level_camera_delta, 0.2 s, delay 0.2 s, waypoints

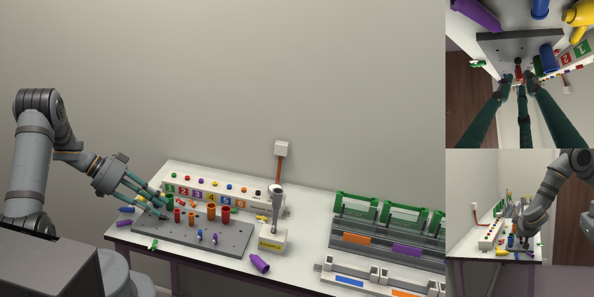R -167 749 960, 82 57 -6, -22 41 88, 32. Base. Camera 1641, 1 50 87, 100 -2 0

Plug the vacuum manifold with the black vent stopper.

R497506504500500500500 B500500500
